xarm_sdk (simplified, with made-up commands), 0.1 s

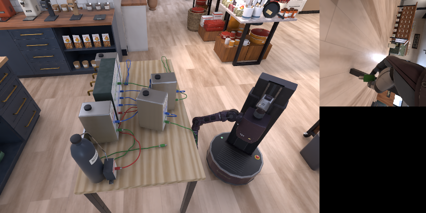R 453 -254 259, 76 -15 -63, 14 99 -8, 3, tips 8 28 103, 14 50 105, 6 38 53, -9 35 48, -18 35 43. Base. Camera 1184 -33 1830, -55 -44 -71, -63 78 0
arm.set_servo_cartesian([453.0, -253.9, 258.5, -172.9, 50.9, 177.7])
arm.set_gripper_position(35)
arm.move_thumb(7.7, 28.2, 103.3)
arm.move_index(13.8, 49.9, 104.8)
arm.move_middle(5.8, 38.3, 53.2)
arm.move_ring(-8.9, 35.3, 47.6)
arm.move_little(-18.3, 35.2, 42.9)
base.move(0.0, 0.0, 0.0)

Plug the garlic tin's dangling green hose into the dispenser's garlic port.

arm.set_servo_cartesian([451.6, -240.3, 267.2, -173.1, 46.2, 176.6])
arm.set_gripper_position(0)
arm.move_thumb(16.1, 56.1, 90.3)
arm.move_index(19.0, 22.0, 89.7)
arm.move_middle(5.8, 38.2, 53.5)
arm.move_ring(-9.0, 35.4, 47.6)
arm.move_little(-17.9, 35.1, 43.0)
base.move(0.1, 0.1, 0.0)
